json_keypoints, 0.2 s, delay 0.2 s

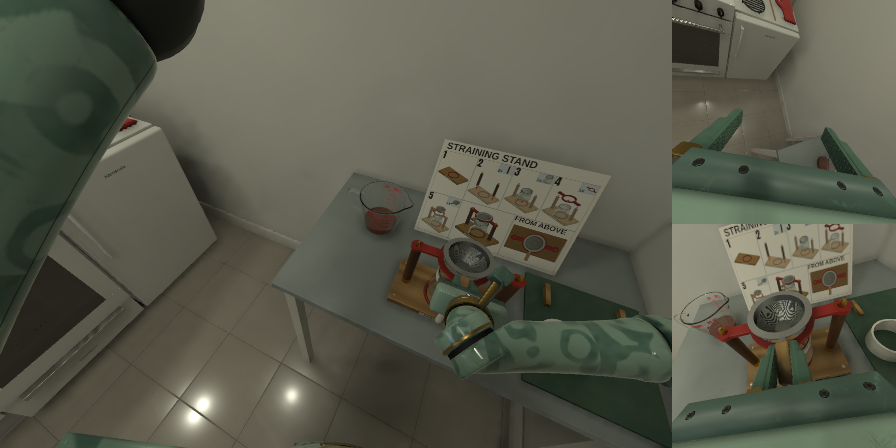R 432 -225 198, 79 -31 -53, -36 -93 0, 17. L 309 455 572, 68 28 -67, 64 -67 37, 110. Base. Head 6 47. Camera 123 8 685, 68 7 -73, 10 -100 0
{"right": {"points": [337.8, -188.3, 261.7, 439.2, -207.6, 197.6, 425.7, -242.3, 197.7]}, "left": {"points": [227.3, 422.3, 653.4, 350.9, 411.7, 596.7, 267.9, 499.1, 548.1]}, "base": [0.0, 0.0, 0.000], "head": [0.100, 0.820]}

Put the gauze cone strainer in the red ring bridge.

{"right": {"points": [337.8, -188.5, 245.3, 436.1, -215.7, 181.3, 428.8, -234.7, 181.3]}, "left": {"points": [227.3, 422.5, 653.3, 351.0, 411.9, 596.6, 267.9, 499.3, 548.0]}}
